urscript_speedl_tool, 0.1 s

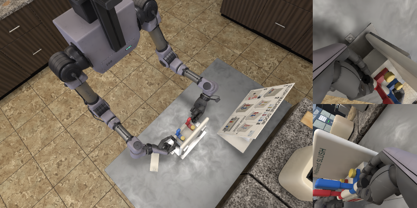R 19 1048 248, 70 0 72, 65 41 -63, 18, tips 15 30 124, 22 62 125, 5 63 125, -11 40 61, -27 38 55. L 147 1049 377, -70 0 -71, -13 -98 12, 17, tips 16 -30 124, 22 -62 125, 5 -62 125, -11 -40 63, -27 -37 57. Base. Camera 2010, -7 91 42, 100 7 0

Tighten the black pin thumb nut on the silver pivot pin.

speedl(in_tool([0.003, 0.006, 0.005, -0.03, -0.01, 1.96]), a=5) # right
rq_move(248) # right
set_thumb([0.000, 0.000, 0.000]) # right
set_index([0.000, 0.000, 0.000]) # right
set_middle([0.000, 0.000, 0.000]) # right
set_ring([0.000, 0.000, 0.000]) # right
set_little([0.000, 0.000, 0.000]) # right
speedl(in_tool([-0.004, 0.003, -0.005, -0.05, -0.01, 1.92]), a=5) # left
rq_move(250) # left
set_thumb([0.000, -0.020, -0.010]) # left
set_index([0.000, 0.000, 0.000]) # left
set_middle([0.000, 0.000, 0.000]) # left
set_ring([0.000, 0.000, 0.000]) # left
set_little([0.000, 0.000, 0.000]) # left
set_base([0.000, 0.000, 0.00])
